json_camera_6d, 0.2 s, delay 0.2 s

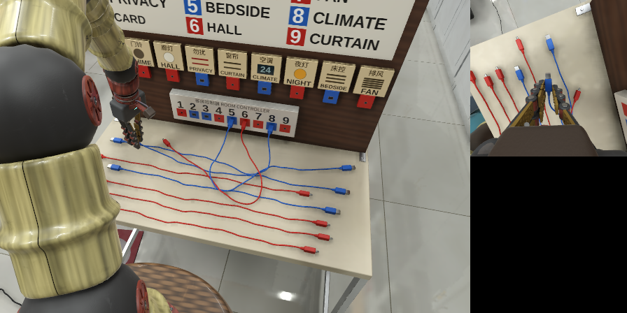R -314 -56 1048, -10 61 78, 51 -64 57, 15. Camera 820, -1 -67 -74
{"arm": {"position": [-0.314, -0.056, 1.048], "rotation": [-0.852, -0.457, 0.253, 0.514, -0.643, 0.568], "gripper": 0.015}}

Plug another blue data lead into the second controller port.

{"arm": {"position": [-0.279, -0.071, 1.031], "rotation": [-0.658, -0.629, 0.414, 0.750, -0.494, 0.440], "gripper": 0.000}}
